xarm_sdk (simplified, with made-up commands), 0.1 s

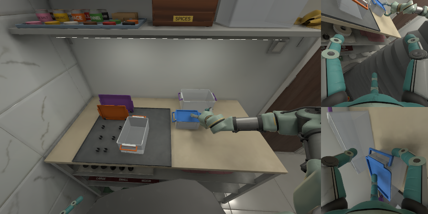R 580 -360 88, 77 -16 -61, -34 71 -62, 90, tips 0 -53 146, 46 26 147, -46 26 146. L 182 218 112, 52 -79 -32, -9 -43 90, 142, tips 0 82 147, 71 -41 147, -71 -41 147. Base. Camera 106 -14 640, 73 -12 -67, -17 -99 0
right.set_servo_cartesian([580.5, -360.3, 87.5, -135.0, 29.6, -127.9])
right.set_gripper_position(537)
right.move_thumb(0.0, -53.0, 146.5)
right.move_index(45.8, 26.4, 146.6)
right.move_middle(-45.9, 26.2, 146.3)
left.set_servo_cartesian([181.8, 217.8, 112.2, 109.9, -17.2, 27.2])
left.set_gripper_position(850)
left.move_thumb(0.0, 82.0, 146.6)
left.move_index(71.1, -41.1, 146.5)
left.move_middle(-71.1, -41.1, 146.5)
base.move(0.0, 0.0, 0.0)

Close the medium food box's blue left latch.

right.set_servo_cartesian([581.7, -361.2, 95.2, -134.8, 29.7, -127.7])
right.set_gripper_position(541)
right.move_thumb(0.0, -53.3, 146.5)
right.move_index(46.3, 26.2, 146.4)
right.move_middle(-46.3, 26.0, 146.1)
left.set_servo_cartesian([181.8, 217.7, 112.2, 109.9, -17.3, 27.2])
